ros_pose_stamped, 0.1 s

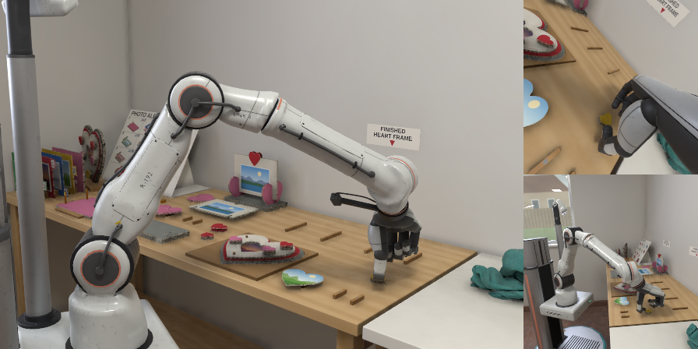R 663 -74 798, 1 3 -100, 67 74 3, 28, tips 24 32 154, 23 101 156, 9 62 105, -14 57 94, -30 56 84. Base. Camera -134 -1130 1310, 41 89 -21, 91 -42 1
pose: {position: {x: 0.6635, y: -0.0739, z: 0.7978}, orientation: {x: 0.358, y: 0.934, z: 0.015, w: 0.002}}
gripper: {position: 0.0281}
thumb: {thumb_x: 0.0237, thumb_y: 0.0320, thumb_z: 0.1543}
index: {index_x: 0.0235, index_y: 0.1012, index_z: 0.1563}
middle: {middle_x: 0.0092, middle_y: 0.0615, middle_z: 0.1053}
ring: {ring_x: -0.0138, ring_y: 0.0573, ring_z: 0.0938}
little: {little_x: -0.0300, little_y: 0.0556, little_z: 0.0844}
base: {forward: 0.0000, left: 0.0000, turn_left: 0.000}

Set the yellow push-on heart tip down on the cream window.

pose: {position: {x: 0.6639, y: -0.0728, z: 0.7839}, orientation: {x: 0.358, y: 0.934, z: 0.010, w: 0.005}}
gripper: {position: 0.0210}
thumb: {thumb_x: 0.0237, thumb_y: 0.0390, thumb_z: 0.1543}
index: {index_x: 0.0235, index_y: 0.0972, index_z: 0.1563}
middle: {middle_x: 0.0093, middle_y: 0.0615, middle_z: 0.1054}
ring: {ring_x: -0.0139, ring_y: 0.0573, ring_z: 0.0939}
little: {little_x: -0.0304, little_y: 0.0554, little_z: 0.0844}
